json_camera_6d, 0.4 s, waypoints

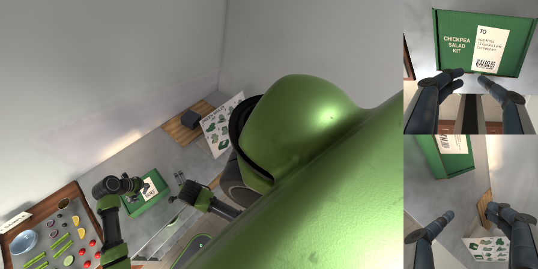R -105 233 814, -37 -19 91, -28 -91 -30, 60, tips 0 -39 145, 12 38 147, -12 38 147. L -304 298 807, -5 60 80, 77 -48 41, 24, tips 0 21 145, 12 -20 147, -12 -20 146. Base. Head -50 52. Camera 1835, 0 -61 -79
{"right": {"position": [-0.105, 0.233, 0.814], "rotation": [-0.884, 0.368, -0.289, -0.280, -0.911, -0.304], "gripper": 0.060, "thumb": [0.000, -0.039, 0.145], "index": [0.012, 0.038, 0.147], "middle": [-0.012, 0.038, 0.147]}, "left": {"position": [-0.304, 0.298, 0.807], "rotation": [-0.633, -0.634, 0.445, 0.773, -0.482, 0.412], "gripper": 0.024, "thumb": [0.000, 0.021, 0.145], "index": [0.012, -0.020, 0.147], "middle": [-0.012, -0.020, 0.146]}, "base": [0.000, 0.000, 0.000], "head": [-0.872, 0.908]}

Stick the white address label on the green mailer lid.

{"right": {"position": [-0.106, 0.233, 0.814], "rotation": [-0.884, 0.368, -0.288, -0.280, -0.910, -0.304], "gripper": 0.060, "thumb": [0.000, -0.039, 0.145], "index": [0.012, 0.038, 0.147], "middle": [-0.012, 0.038, 0.147]}, "left": {"position": [-0.354, 0.312, 0.745], "rotation": [-0.632, -0.632, 0.448, 0.773, -0.481, 0.413], "gripper": 0.024, "thumb": [0.000, 0.021, 0.145], "index": [0.012, -0.021, 0.147], "middle": [-0.012, -0.020, 0.146]}, "base": [0.000, 0.000, 0.000], "head": [-0.871, 0.908]}
